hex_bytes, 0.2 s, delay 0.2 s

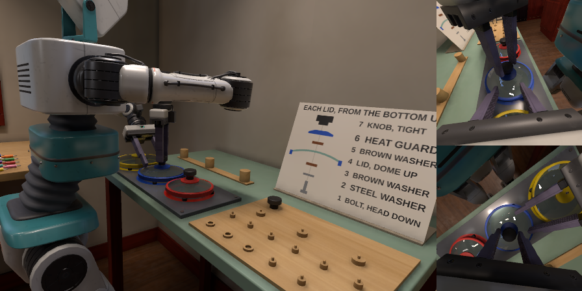R -185 232 929, 0 100 -1, 7 1 100, 48. L -223 263 976, 49 64 -60, -77 0 -63, 60. Base. Camera 308, 1 19 98, 100 -4 0

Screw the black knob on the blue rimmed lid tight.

7FB8098007FE7F92B7A07800800800800800800886800800800
